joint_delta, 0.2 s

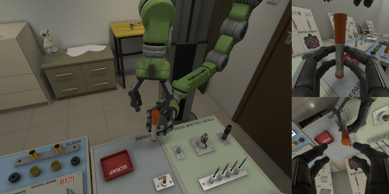R joints 15 -5 86 51 112 156 22, 542 -327 219, 26 -8 -96, 26 97 -1, 56, tips 18 -36 147, 18 36 147, -18 36 147, -18 -36 146. L joints -55 12 9 71 87 22 -9, 530 -308 99, 81 -59 0, -59 -81 0, 15, tips 18 14 146, 18 -17 146, -18 -16 146, -18 14 145. Torso joints 706. Base. Camera 903 -391 564, -76 10 -65, 14 99 0

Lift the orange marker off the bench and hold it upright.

R485514467515506491528501t500500500i500500500m500500500r500499500 L500501499501494502506486t500470483i500543472m500542473r500461474 B500500500
